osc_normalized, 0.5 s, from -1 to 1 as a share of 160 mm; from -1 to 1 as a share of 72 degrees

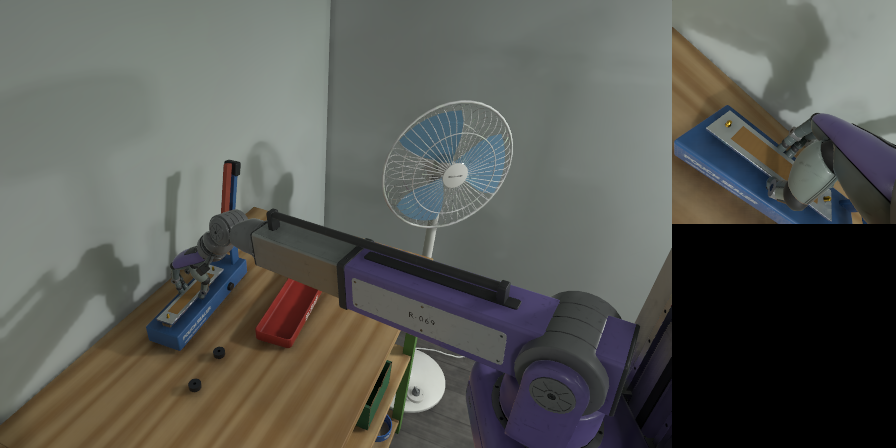R 745 -368 70, 0 0 -100, 96 -30 0, 34, tips 15 21 122, 23 70 123, 6 70 123, -8 30 73, -17 31 63. Base. Camera 385 493 860, 3 -83 -56, -100 -6 4

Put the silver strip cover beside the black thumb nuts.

[-0.003, 0.000, 0.114, 0.000, 0.000, 0.000, 0.59, 0.000, 0.000, 0.000, 0.000, 0.000, 0.000, 0.000, 0.000, 0.000, 0.002, -0.011, -0.035, -0.001, -0.002, -0.024, 0.000, 0.000, 0.000]
